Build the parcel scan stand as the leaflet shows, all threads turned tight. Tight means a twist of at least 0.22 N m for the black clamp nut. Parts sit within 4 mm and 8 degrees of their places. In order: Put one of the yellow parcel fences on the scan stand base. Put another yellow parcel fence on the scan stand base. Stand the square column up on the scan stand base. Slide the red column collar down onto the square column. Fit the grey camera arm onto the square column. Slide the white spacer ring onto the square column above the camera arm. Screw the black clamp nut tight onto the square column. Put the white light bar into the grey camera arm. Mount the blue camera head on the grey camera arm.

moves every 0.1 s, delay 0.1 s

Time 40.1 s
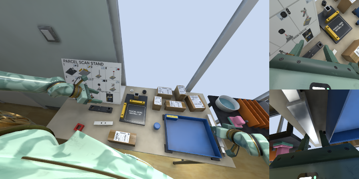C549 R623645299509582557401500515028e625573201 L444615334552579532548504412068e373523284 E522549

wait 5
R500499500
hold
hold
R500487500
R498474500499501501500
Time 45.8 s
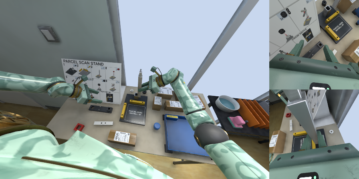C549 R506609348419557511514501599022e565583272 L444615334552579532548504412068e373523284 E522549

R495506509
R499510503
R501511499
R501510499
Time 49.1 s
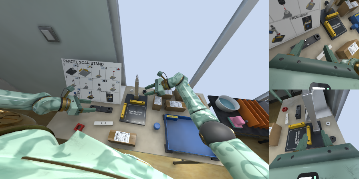C549 R518619349419557511514501599046e571583270 L435621322559573536562488422068e370523274 E522549

R539498468e533519469 L479513475500482498500
R540498467500499501506e531515469 L478513475501481500500
R540499468e530510470 L478513477502481503500
R540499468499500500505e530507469 L478513478502482505500e500508509
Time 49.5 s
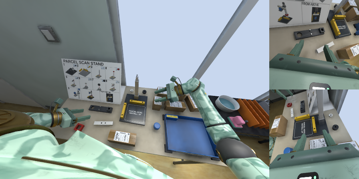C549 R536618336419557511514500599057e585591258 L426627310550569552581484443068e368524268 E522549

R539498469e528504470 L479512478502483507500e502511516
R536499472e524502473 L480511480502485509500e502514518
R528499478500499501500 L484508485502489508500e503516514
R519499485 L488506489502492506500e502513512
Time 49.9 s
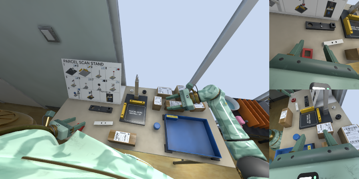C549 R551617323419558511514501599062e596594245 L417632301530571564593494463068e368529273 E522549

R510499492 L494503494e501507507
R504499497500500500503 L498501497500498501500e501504503
Le500500501
hold
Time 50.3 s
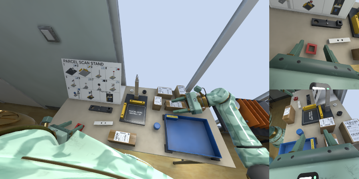C549 R557617319419557511514501599065e600593241 L414633298521571567595500470068e369532276 E522549

hold
hold
L500509502
L499519503500500501500
L499523503
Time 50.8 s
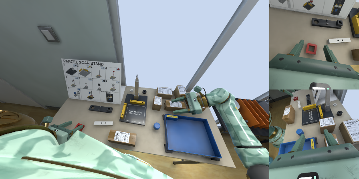C549 R557617319419557511514501599065e600594241 L414633298521571567596500471068e369533277 E522549

L499520502
L500517500
L501514499
L500509500
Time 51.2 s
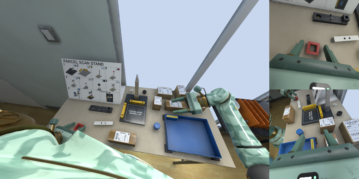C549 R557617319419557511514501599065e600593241 L414643299520571567596500470068e371542283 E522549

hold
hold
L500499499500499500460
L500499499500499500460
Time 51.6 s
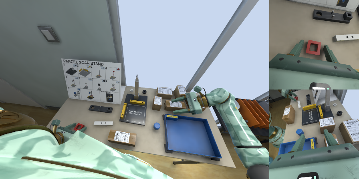C549 R557617319419557511514501599065e600594241 L414645299520571567596500470069e372545284 E522549

L500500500500500500460
L501500500500500500460
hold
hold
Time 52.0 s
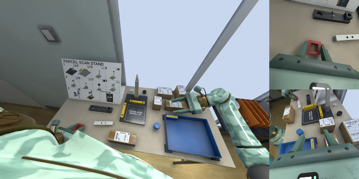C549 R557617319419557511514501599065e600594241 L414645299520571568596501471041e372545284 E522549

hold
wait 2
L499488500
L497475502500499501500
L489464508502496502500
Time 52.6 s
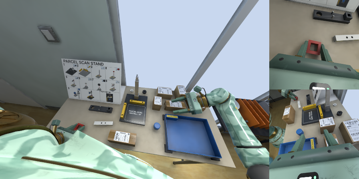C549 R557617319419557511514501599065e600593241 L414644299520571567596500471041e371543283 E522549

L481461514503491503500e495459479
L473468521505487505500e498470483
L468480526506484506500
L466487528507483506500
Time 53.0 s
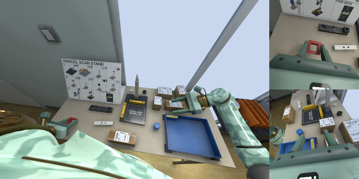C549 R557617319419557511514501599065e600594241 L409631303511570570598504480041e369528275 E522549

L466487526506482506500
L468484523507482505500
L469482522507482504500
L470480521507482503500
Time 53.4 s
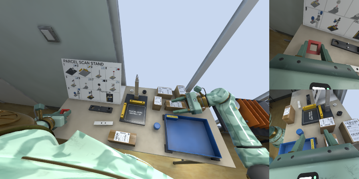C549 R557617319419557511514501599065e600594241 L395625315488564576599513505041e369525272 E522549

L471477521508482502500
L475476521508482501500
L480476522508482500500
L486475525508482497500
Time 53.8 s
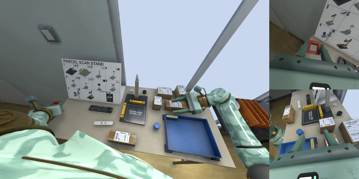C549 R557617319419557511514501599065e600594241 L381615325463554576593514535041e368523268 E522549

L493474527508484495500
L507475531508487493500e498511500
L521477535507491491500
L535481536505496490500
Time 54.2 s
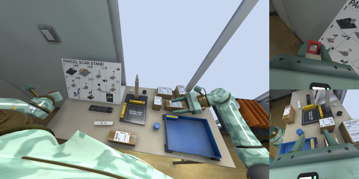C549 R557617319419557511514501599065e600594241 L379605336449548572583503556041e368525267 E522549

L543485534503501491500
L547487531502504492500
L549487529502505492500
L551486524501506492500
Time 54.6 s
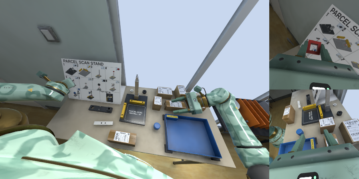C549 R557617319419557511514501599065e600593241 L395598351455551573581490557041e369532276 E522549

L553486521500508493500
L554485516500510495500
L555484513500510496500
L556484510499511497500
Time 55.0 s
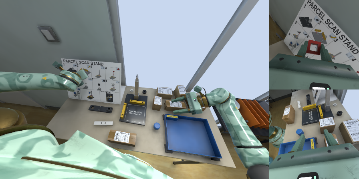C549 R557617319419557511514501599065e600593241 L414593359466554577585482550041e373538288 E522549

L556484509499511497500
L556484508499511497500e521507532
L556483507499511497500
L556482503499512498500
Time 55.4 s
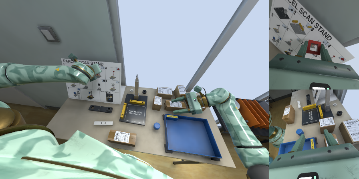C549 R557617319419557511514501599065e600593241 L437587363480556580590479537041e381543301 E522549

L555484498499512499500
L556483493499513501500
L555482488498513502500
L553482483498514502500
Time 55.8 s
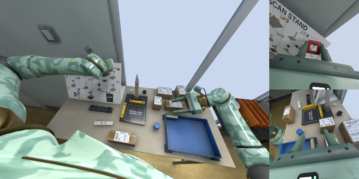C549 R557617319419557511514501599065e600594241 L461580364495558581595477522041e393545314 E522549

L552482480498514503500
L551483479497513503500e540490524
L551482478497513504500e545483522
L550482477496512506500e549475520
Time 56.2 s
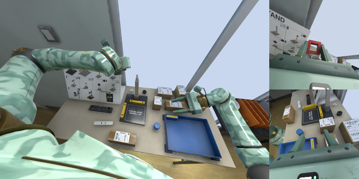C549 R557617319419557511514501599065e600593241 L485572357510561578598482502041e409544325 E522549

L548482476496510509500
L545489475495508511500
L541500476495507511500
L527521484496505508500
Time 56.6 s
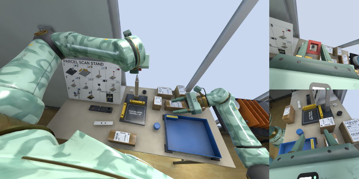C549 R557617319419557511514501599065e600593241 L503566348513566574599492489041e431533332 E522549

L512537493
L502538499
L499526500
L500513499500500500500
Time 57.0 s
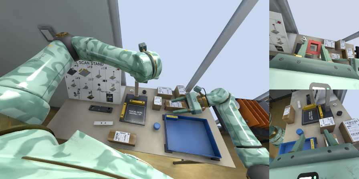C549 R557617319419557511514501599065e600594241 L513577343511571570599501484041e441537333 E522549

hold
hold
hold
hold
hold
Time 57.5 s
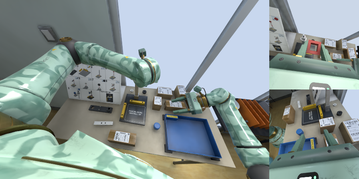C549 R557617319419557511514501599065e600593241 L513581343511571570599501484041e441540333 E522549

hold
L493500508
L487501518
L482502526
L481502528
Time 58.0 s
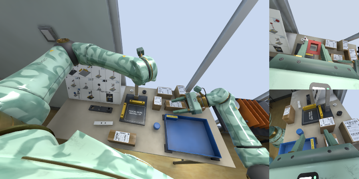C549 R557617319419557511514501599065e600594241 L511581345511571570599501484041e437541333 E522549

L484501523
L488502517
L493509509
L497518503500499500500
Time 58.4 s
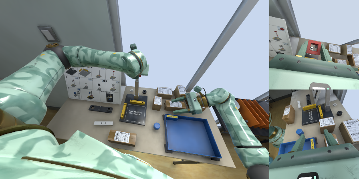C549 R557617319419557511514501599065e600594241 L504582356511571570599501484041e427544331 E522549

L499525500
L500526499
L500522499
L500516498
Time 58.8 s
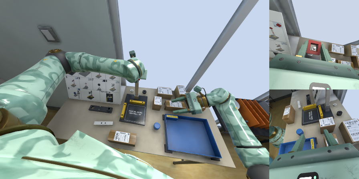C549 R557617319419557511514501599065e600594241 L503591357510571570599501485041e427550330 E522549

L500513498
L500511499
L500507500
hold
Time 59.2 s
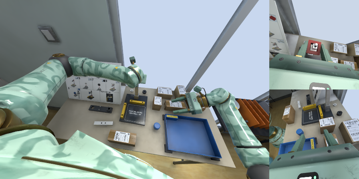C549 R557617319419557511514501599065e600594241 L503597357510571570599501485041e427553330 E522549

hold
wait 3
L500498500
hold
hold
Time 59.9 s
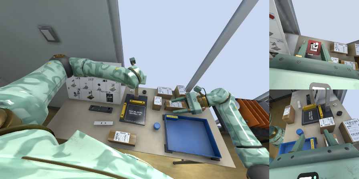C549 R557617319419557511514501599065e600593241 L503598357510571570599501485041e427554330 E522549

hold
L500511499
L500523499
L499533499
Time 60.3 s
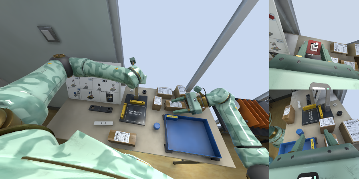C549 R557617319419557511514501599065e600593241 L504598357510571570599501485041e427554329 E522549

L499538499
L499542499
L500542499
L500539499
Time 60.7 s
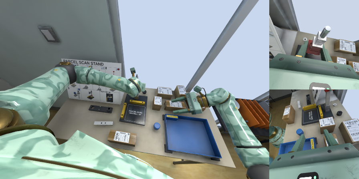C549 R557617319419557511514501599065e600594241 L503615357510571570599501485041e427562327 E522549

L499534499
L499524499
L499515499
L499510499
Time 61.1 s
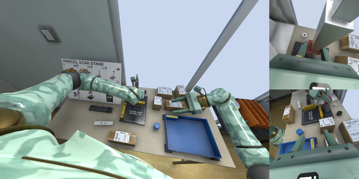C549 R557617319419557511514501599065e600594241 L503629356511571570599501484041e429569325 E522549

L499507500
L499504500
hold
hold
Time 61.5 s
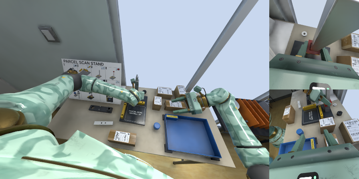C549 R557617319419557511514501599065e600594241 L503631357511571570599501484041e429570325 E522549

L499501499
L500499499500500500515
hold
hold
hold
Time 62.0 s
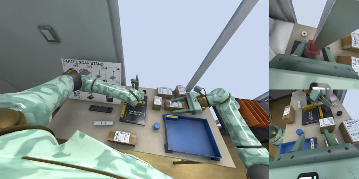C549 R557617319419557511514501599065e600594241 L503631356511571570599501484056e429570324 E522549

hold
hold
L498495489
L497490477
L496488469500500499500
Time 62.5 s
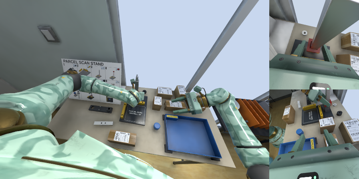C549 R557617319419557511514501599065e600593241 L503630353511571570599501484056e429570324 E522549

L499489468500500497500
L510492473499502492500
L520497479498504487500
L522500485499507484500
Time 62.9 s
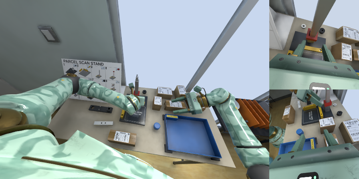C549 R557617319419557511514501599065e600594241 L505626341518570569598492482056e427573323 E522549

L517502489500509484500e489497499
L505502491501511485500
L495501493502514487500
L484501494504517490500
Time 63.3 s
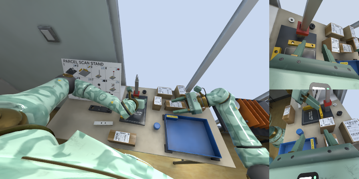C549 R557617319419557511514501599065e600594241 L510627337542564565591472470056e423572322 E522549

L478501495505518494500
L475502495506519497500
L475502495506519500500
L475502495506519502500
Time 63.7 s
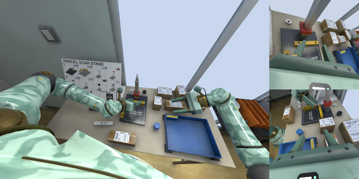C549 R557617319419557511514501599065e600593241 L501627335562556556578468445056e406565317 E522549

L476502495506519503500
L475503496505519504500
L476503496505519505500
L476503496505518506500
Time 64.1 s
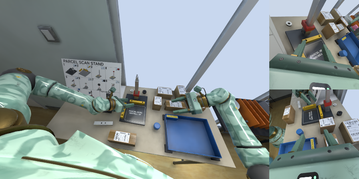C549 R557617319419557511514501599065e600594241 L491629333572555542561477424056e394557312 E522549

L476503496504518507503
L476502496504517507500
L475503496504518508503
L475503496503517509500
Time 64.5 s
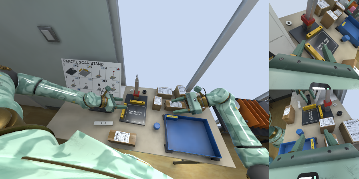C549 R557617319419557511514501599065e600593241 L481630331575560526541488410062e386550306 E522549

L475503497503517509503
L475503497503517509500
L474504496502517510500
L473504496502517511500
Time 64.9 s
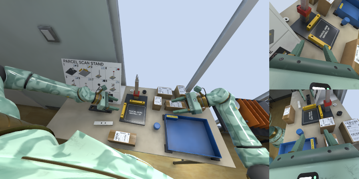C549 R557617319419557511514501599065e600593241 L470631330572569511518496402065e384542305 E522549

L472505497502516512500
L473505498501515512500e492499490
L475503498501514511500e494501492
L480503498501511509500e496501494
